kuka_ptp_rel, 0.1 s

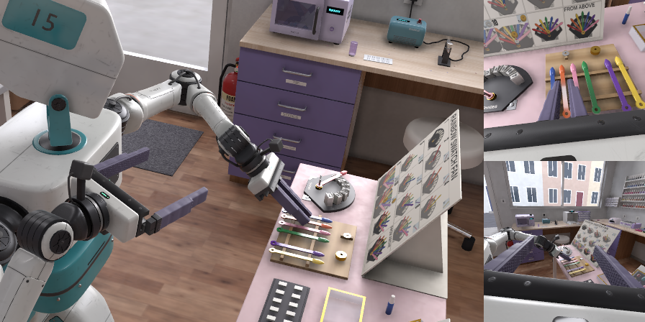R joints 50 64 -1 141 -70 49 17, 326 -83 350, 39 92 -7, 91 -40 -12, 128. L joints 72 76 -75 128 -136 63 62, 537 316 35, 76 0 -66, 0 -100 0, 16. Torso joints 200. Base. Camera 625 -940 963, -17 83 -53, 96 26 9

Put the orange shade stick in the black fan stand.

L: GRIP(0.0)
